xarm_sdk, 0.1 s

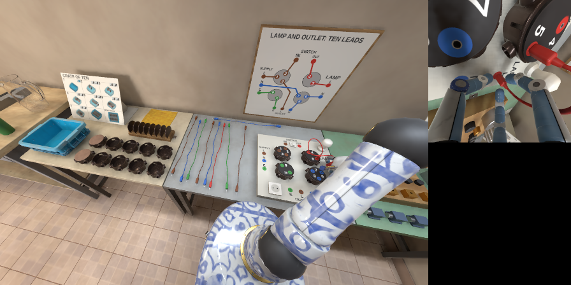R 501 -360 60, 55 -15 -82, 79 -21 57, 26, tips 0 -22 147, 18 10 147, -18 11 147. Base. Head 12 52. Camera 15 166 717, 61 13 -78, 20 -98 0
arm.set_servo_cartesian([501.0, -360.2, 60.5, 145.3, 0.3, 74.8])
arm.set_gripper_position(157)
arm.move_thumb(0.0, -22.0, 147.3)
arm.move_index(18.0, 10.3, 146.7)
arm.move_middle(-17.8, 10.6, 147.1)
base.move(0.0, 0.0, 0.0)
head.move(11.6, 51.6)

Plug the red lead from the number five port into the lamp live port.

arm.set_servo_cartesian([483.6, -354.6, 92.2, 145.3, 0.2, 74.9])
arm.set_gripper_position(151)
arm.move_thumb(0.0, -21.0, 147.3)
arm.move_index(16.8, 9.8, 146.8)
arm.move_middle(-17.6, 10.3, 147.2)
